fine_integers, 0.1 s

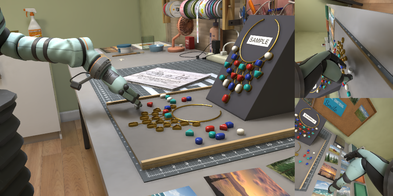R 464 56 325, 0 0 -100, 100 0 0, 81, tips 13 -10 103, 18 89 104, 3 90 105. L 359 368 32, 53 39 -76, -59 81 0, 15, tips 12 -20 105, 12 -58 105, 5 -37 62. Camera 485 -395 286, -11 95 -30, 99 10 -7
46358,5555,32526,-22208,-22215,41,8060,1259,-1032,10331,1784,8896,10429,337,8961,10529,35853,36815,3243,-7610,23301,2853,1481,1244,-2013,10497,1249,-5831,10525,536,-3676,6172

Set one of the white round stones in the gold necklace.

46368,5571,32517,-22202,-22209,58,8060,1258,-1031,10331,1785,8896,10429,337,8961,10529,35905,36891,3391,-8057,24631,2331,1488,1259,-2000,10499,1247,-5854,10544,532,-3704,6192
